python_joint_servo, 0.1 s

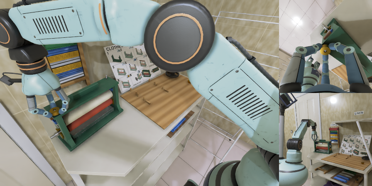R joints -35 42 50 -4 81 104, 522 357 205, 0 1 -100, 35 -94 -1, 23, tips 0 -19 147, 17 9 146, -18 10 147. Torso joints 266. Base. Camera 102 371 524, 57 -56 -60, -68 -73 3
arm.servo_j([-0.603, 0.728, 0.867, -0.075, 1.418, 1.819])
arm.gripper.move(0.023)
arm.move_thumb(0.000, -0.019, 0.147)
arm.move_index(0.017, 0.009, 0.146)
arm.move_middle(-0.018, 0.010, 0.147)
torso.move(0.266)
base.move(0.000, 0.000, 0.000)

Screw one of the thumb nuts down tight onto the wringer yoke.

arm.servo_j([-0.604, 0.724, 0.875, -0.080, 1.412, 2.309])
arm.gripper.move(0.008)
arm.move_thumb(0.000, -0.007, 0.142)
arm.move_index(0.002, 0.004, 0.138)
arm.move_middle(-0.004, -0.001, 0.139)
